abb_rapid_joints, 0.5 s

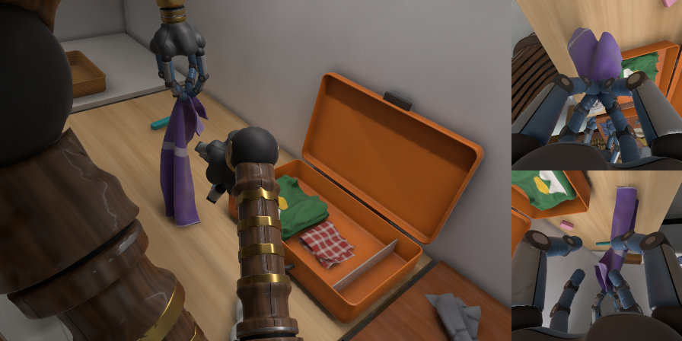R joints 75 36 -110 133 42 -67 -60, 516 22 289, 33 64 -69, -53 73 43, 70, tips 0 -45 179, 45 0 179, 0 45 179, -45 0 179. L joints 67 87 -98 126 85 -76 -92, 555 267 365, 5 -14 -99, 87 50 -3, 10, tips 0 15 174, 9 3 171, -2 -15 174, -15 2 174. Torso joints 500. Base. Camera 69 -548 850, 54 58 -61, 77 -63 8
T_ROB_R: MoveAbsJ [74.7,36.4,-110.2,133.3,41.9,-67.3,-59.7], vmax, fine, tool0;
T_ROB_R: g_MoveTo 70.0;
T_ROB_R: Set_thumb [0.0,-44.8,178.8];
T_ROB_R: Set_index [44.7,0.1,178.9];
T_ROB_R: Set_middle [0.2,44.8,178.9];
T_ROB_R: Set_ring [-44.7,-0.3,179.0];
T_ROB_L: MoveAbsJ [67.4,87.0,-98.5,125.7,84.5,-76.3,-91.6], vmax, fine, tool0;
T_ROB_L: g_MoveTo 10.2;
T_ROB_L: Set_thumb [0.0,15.1,173.8];
T_ROB_L: Set_index [8.6,3.0,171.3];
T_ROB_L: Set_middle [-1.8,-14.7,174.3];
T_ROB_L: Set_ring [-14.8,2.3,174.2];
Set_torso [499.9];
Set_base [0.0,0.0,0.0];

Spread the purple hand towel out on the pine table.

T_ROB_R: MoveAbsJ [85.4,33.0,-121.4,134.4,37.2,-52.1,-57.9], vmax, fine, tool0;
T_ROB_R: g_MoveTo 70.3;
T_ROB_R: Set_thumb [0.0,-44.7,179.3];
T_ROB_R: Set_index [45.0,0.1,179.2];
T_ROB_R: Set_middle [0.2,45.2,179.1];
T_ROB_R: Set_ring [-45.0,-0.3,179.1];
T_ROB_L: MoveAbsJ [67.9,88.6,-95.3,122.7,88.8,-75.3,-116.8], vmax, fine, tool0;
T_ROB_L: g_MoveTo 0.0;
T_ROB_L: Set_thumb [0.0,2.7,166.0];
T_ROB_L: Set_index [-7.2,-0.2,159.7];
T_ROB_L: Set_middle [0.2,8.6,159.0];
T_ROB_L: Set_ring [8.6,-0.2,158.9];
Set_torso [497.4];
Set_base [-0.1,0.2,0.0];
